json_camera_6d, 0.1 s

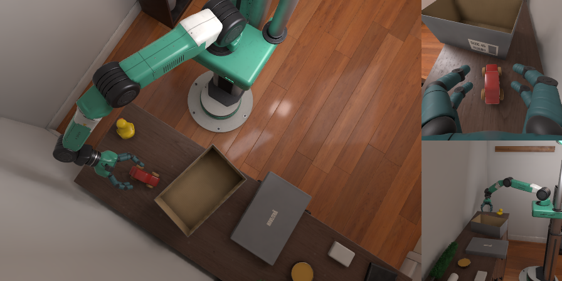R -296 129 1020, 70 41 58, -43 89 -11, 76, tips 18 -46 147, 18 46 147, -18 46 147, -18 -46 147. Camera 1140, 0 -12 -99
{"arm": {"position": [-0.296, 0.129, 1.020], "rotation": [0.570, 0.175, -0.803, -0.435, 0.893, -0.114], "gripper": 0.076, "thumb": [0.018, -0.046, 0.147], "index": [0.018, 0.046, 0.147], "middle": [-0.018, 0.046, 0.147], "ring": [-0.018, -0.046, 0.147]}}

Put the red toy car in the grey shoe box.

{"arm": {"position": [-0.290, 0.136, 1.055], "rotation": [0.569, 0.175, -0.804, -0.435, 0.893, -0.114], "gripper": 0.076, "thumb": [0.018, -0.046, 0.147], "index": [0.018, 0.046, 0.147], "middle": [-0.018, 0.046, 0.147], "ring": [-0.018, -0.046, 0.147]}}
